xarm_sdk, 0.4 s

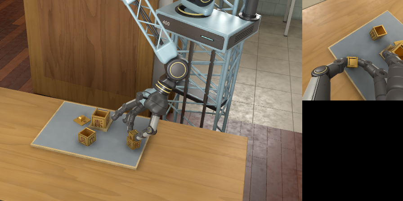R 599 143 75, 51 -19 -84, -28 -96 6, 22, tips 0 -24 175, 30 94 176, 0 21 178, -30 94 176. Camera 1535 868 1005, -68 -48 -55, -62 78 7
arm.set_servo_cartesian([598.9, 143.0, 75.3, 176.2, -32.7, -14.1])
arm.set_gripper_position(123)
arm.move_thumb(0.0, -24.0, 175.0)
arm.move_index(30.3, 94.4, 176.2)
arm.move_middle(0.0, 21.4, 177.6)
arm.move_ring(-30.3, 94.4, 176.4)

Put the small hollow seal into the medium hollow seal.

arm.set_servo_cartesian([598.9, 142.7, 73.6, 176.3, -32.5, -14.1])
arm.set_gripper_position(139)
arm.move_thumb(0.0, -26.1, 175.2)
arm.move_index(30.3, 94.2, 176.2)
arm.move_middle(0.0, 22.2, 177.5)
arm.move_ring(-30.3, 94.5, 176.3)
